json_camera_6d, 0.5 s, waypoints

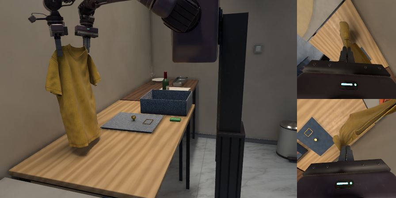R -326 -256 1184, -2 100 8, -80 3 -60, 2. L -393 -201 992, 4 96 27, -46 -22 86, 3. Base. Camera 1333, -4 -96 -27
{"right": {"position": [-0.326, -0.256, 1.184], "rotation": [0.598, 0.075, -0.798, -0.802, 0.031, -0.597], "gripper": 0.002}, "left": {"position": [-0.393, -0.201, 0.992], "rotation": [-0.889, 0.158, -0.429, -0.456, -0.224, 0.861], "gripper": 0.003}, "base": [0.000, 0.000, 0.000]}

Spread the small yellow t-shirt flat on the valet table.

{"right": {"position": [-0.319, -0.261, 1.181], "rotation": [0.600, 0.079, -0.796, -0.800, 0.028, -0.600], "gripper": 0.000}, "left": {"position": [-0.386, -0.206, 0.989], "rotation": [-0.890, 0.154, -0.429, -0.454, -0.228, 0.861], "gripper": 0.000}, "base": [0.018, 0.000, 0.000]}
